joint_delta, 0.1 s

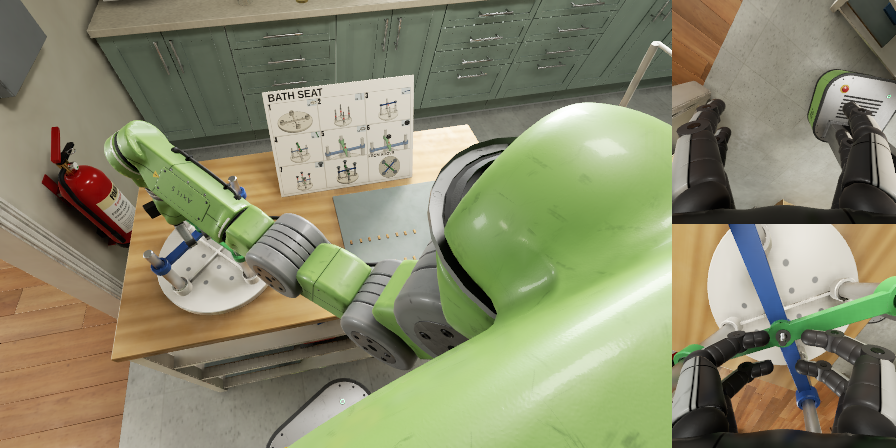R joints -16 20 49 36 131 133 -31, 592 -49 996, 0 0 -100, -100 4 0, 30, tips 19 -21 130, 18 25 130, -18 20 130, -18 -20 131. L joints 71 -22 24 80 30 -99 58, 174 461 735, 0 0 -100, 14 -99 0, 126, tips 18 74 147, 18 -74 147, -18 -74 147, -18 74 147. Torso joints 800. Base. Head -40 57. Camera 86 -44 1633, 41 -35 -84, -64 -76 0

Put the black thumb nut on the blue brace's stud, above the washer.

R500500500500500500500496t500501500i500498500m500501501r500499500 B500500500
